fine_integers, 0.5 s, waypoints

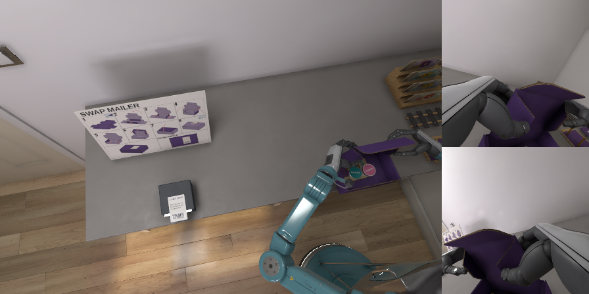R 546 -133 951, 11 93 -35, 99 -8 10, 36, tips 15 21 124, 21 72 126, 4 72 125. L 562 18 951, -11 -94 -34, -99 14 -9, 36, tips 15 -21 124, 21 -72 125, 4 -72 125. Base. Camera 412 571 1812, 34 -11 -93, -30 -95 0
54567,-13314,95103,-15040,-14893,-11520,3596,1506,2131,12407,2119,7236,12568,395,7218,12525,56203,1803,95052,12949,-16010,10172,3616,1480,-2117,12433,2117,-7241,12526,406,-7225,12517,0,0,0

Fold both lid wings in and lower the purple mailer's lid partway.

54914,-13329,95105,-15056,-14812,-11464,1728,1636,3565,12121,2076,6113,12328,395,6764,12451,56505,1729,95036,13018,-15967,10160,2593,1579,-2824,12342,2116,-6643,12527,407,-6705,12489,-1,8,0
